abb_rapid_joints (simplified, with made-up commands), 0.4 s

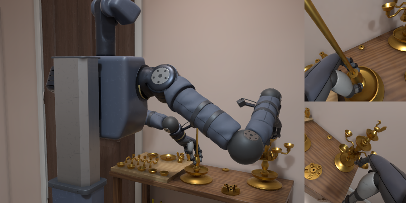R joints -32 54 49 116 71 -75 -2, 381 -503 220, 0 4 -100, 100 3 0, 96, tips 15 -12 123, 23 102 126, 6 105 125, -10 40 66, -21 39 60. L joints 66 -2 -100 86 -155 64 -74, 474 -201 91, -2 -34 -94, -99 10 -1, 27, tips 15 -24 124, 24 -66 126, 6 -67 125, -10 -43 56, -22 -42 51. Torso joints 726. Base. Camera -876 -654 529, 89 45 -12, 45 -89 0
T_ROB_R: MoveAbsJ [-32.1,54.4,48.7,116.4,70.9,-74.5,-2.3], v10, fine, tool0;
T_ROB_R: g_MoveTo 96.0;
T_ROB_R: Set_thumb [15.0,-11.8,123.1];
T_ROB_R: Set_index [23.5,102.1,125.5];
T_ROB_R: Set_middle [6.1,104.9,125.1];
T_ROB_R: Set_ring [-10.0,40.3,65.9];
T_ROB_R: Set_little [-21.1,39.4,59.7];
T_ROB_L: MoveAbsJ [66.2,-1.9,-100.2,86.2,-154.8,64.2,-73.7], v10, fine, tool0;
T_ROB_L: g_MoveTo 27.4;
T_ROB_L: Set_thumb [14.6,-24.2,124.3];
T_ROB_L: Set_index [24.2,-66.5,125.6];
T_ROB_L: Set_middle [5.6,-66.7,125.2];
T_ROB_L: Set_ring [-9.8,-43.4,55.7];
T_ROB_L: Set_little [-22.0,-41.8,51.0];
Set_torso [726.5];
Set_base [0.0,0.0,0.0];

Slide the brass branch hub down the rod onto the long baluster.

T_ROB_R: MoveAbsJ [-30.3,50.4,34.9,113.7,73.5,-65.7,-7.0], v300, fine, tool0;
T_ROB_R: g_MoveTo 90.7;
T_ROB_R: Set_thumb [15.2,-3.8,125.8];
T_ROB_R: Set_index [23.2,100.1,126.3];
T_ROB_R: Set_middle [6.0,100.3,126.1];
T_ROB_R: Set_ring [-10.1,40.5,65.5];
T_ROB_R: Set_little [-21.5,39.3,59.4];
T_ROB_L: MoveAbsJ [69.3,3.3,-99.7,93.2,-152.4,65.5,-75.5], v100, fine, tool0;
T_ROB_L: g_MoveTo 47.0;
T_ROB_L: Set_thumb [14.6,-15.5,124.3];
T_ROB_L: Set_index [24.3,-77.8,125.7];
T_ROB_L: Set_middle [5.5,-77.8,125.2];
T_ROB_L: Set_ring [-9.8,-41.1,61.9];
T_ROB_L: Set_little [-22.0,-40.5,54.2];
Set_torso [725.6];
